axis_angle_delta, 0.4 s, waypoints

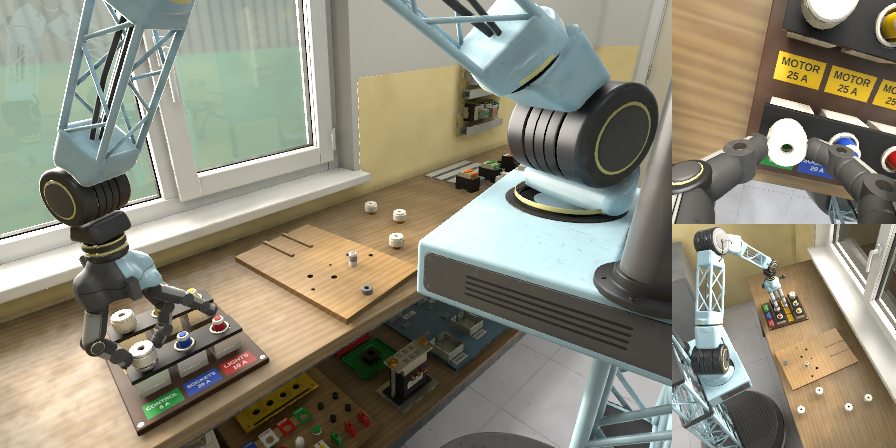R 562 461 94, -1 0 -100, 1 -100 0, 32, tips 0 -26 176, 30 124 158, 0 29 178, -30 124 157. Camera -49 644 544, 60 -69 -41, -77 -64 -5

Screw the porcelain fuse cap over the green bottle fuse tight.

position: 0.2 -0.2 -0.1; rotation: 0.00 -0.01 -1.00 46.0; gripper: 1.7; thumb: 0.0 1.7 -0.6; index: 0.0 0.1 -0.1; middle: 0.0 -1.5 -0.4; ring: 0.0 0.0 0.0
